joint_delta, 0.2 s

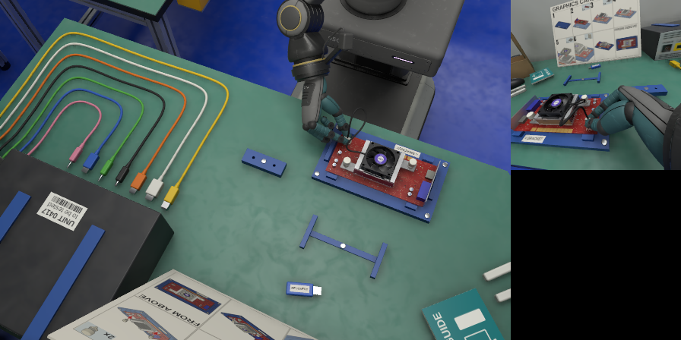R joints 16 7 5 133 94 37 -56, 470 76 28, 10 79 -60, 96 -23 -14, 0, tips 13 32 104, 14 42 105, 5 38 53. Torso joints 383. Base. Camera 895 164 801, -36 -24 -90, -41 91 -8

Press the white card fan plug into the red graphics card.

R501498499502502502496500t500494500i498512500m500499506 B500500500
